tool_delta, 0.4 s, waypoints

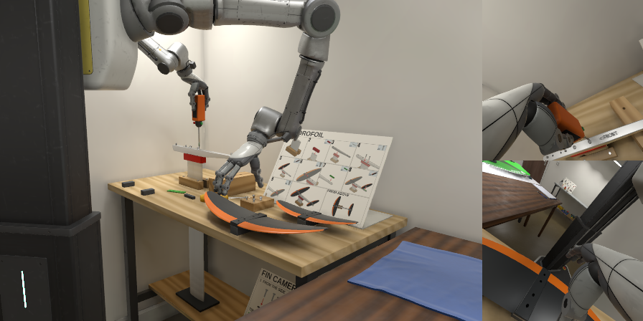R 8 278 1078, -3 100 -2, -75 -3 -67, 104, tips 6 -30 124, 25 130 123, 6 131 123, -11 131 119. L -175 50 1577, -1 100 -2, -62 -2 -79, 36, tips 14 -23 134, 25 -74 135, 8 -75 134, -11 -68 130. Base. Camera 391, 0 17 99, 100 0 0

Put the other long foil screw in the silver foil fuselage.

R499500500t500500499i500500500m500500501r500500500 L500503514500500500486t503462487i499518494m498512497r500501501 B500500500
